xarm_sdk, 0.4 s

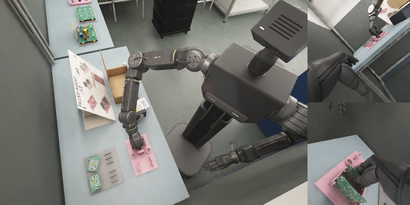R 418 -238 906, 2 6 -100, 38 92 6, 0, tips 13 33 104, 18 44 106, 4 44 105, -10 41 102, -23 41 92. L 241 130 904, 37 -28 -88, -75 47 -47, 81, tips 13 10 103, 18 -89 104, 3 -90 105, -11 -90 102, -24 -88 86. Base. Camera 611 -51 1839, -43 -28 -86, -64 77 7
right.set_servo_cartesian([418.0, -237.6, 905.8, 176.3, -0.2, 157.9])
right.set_gripper_position(0)
right.move_thumb(12.7, 32.6, 104.2)
right.move_index(18.1, 44.1, 105.6)
right.move_middle(3.6, 44.4, 104.9)
right.move_ring(-10.5, 41.0, 102.1)
right.move_little(-22.9, 40.7, 91.5)
left.set_servo_cartesian([241.3, 129.5, 903.7, -152.2, -1.8, -123.3])
left.set_gripper_position(850)
left.move_thumb(12.7, 10.3, 103.3)
left.move_index(17.7, -89.1, 104.2)
left.move_middle(3.3, -89.6, 105.2)
left.move_ring(-10.5, -90.1, 102.1)
left.move_little(-23.6, -87.9, 85.7)
base.move(0.0, 0.0, 0.0)

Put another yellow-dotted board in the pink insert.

right.set_servo_cartesian([418.1, -237.4, 905.9, 176.4, -0.1, 158.0])
right.set_gripper_position(71)
right.move_thumb(12.7, 27.5, 104.3)
right.move_index(17.9, 50.2, 105.7)
right.move_middle(3.6, 49.8, 104.8)
right.move_ring(-10.4, 47.2, 102.0)
right.move_little(-22.8, 45.9, 91.5)
left.set_servo_cartesian([241.3, 129.4, 903.7, -152.2, -1.8, -123.3])
base.move(-0.1, 0.0, 0.0)
